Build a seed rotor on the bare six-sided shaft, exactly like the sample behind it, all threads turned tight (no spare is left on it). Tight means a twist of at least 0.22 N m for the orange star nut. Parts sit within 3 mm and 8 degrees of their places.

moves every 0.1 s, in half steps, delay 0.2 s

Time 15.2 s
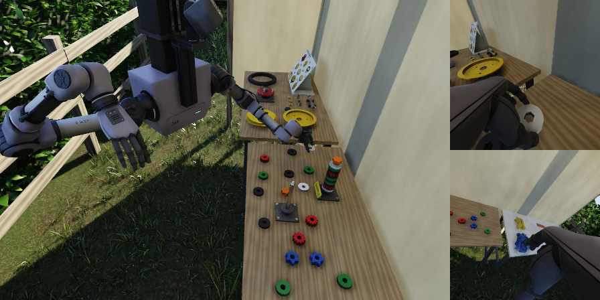C539 R436624399500600500571500429096t515488623i526605624m505606625r484606622l460602603e350619407 L624746562538589475450496413033t514488625i523424626m505456564r488459557l473461553e529684601

L465448415500540500500
L465448415498540502500
L467450415498540502500
L467450415500540500500
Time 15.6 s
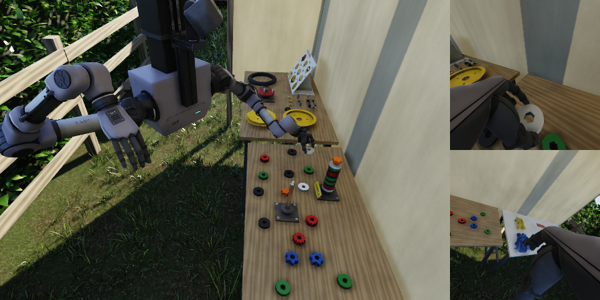C539 R436624399500600500571500429096t515488623i526605624m505606625r484606622l460602603e350619407 L616735544529589465428496431033t514488625i523424626m505455563r488458556l472460552e532677606

L465452413500540500500
L465454413500540500500
L465456413498538500500
L463458409498540500500
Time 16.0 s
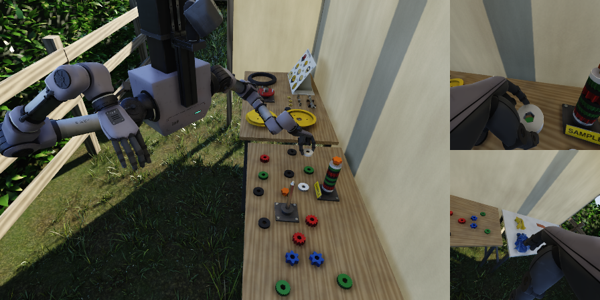C539 R436624399500600500571500429096t515488623i526605624m505606625r484606622l460602603e350618407 L608723524516589458410496457034t514488625i523424626m505455563r488458556l472460552e533679603

L463460409500540500500
L463462411500538500500
L459466407500540502500
L459470409500540500500
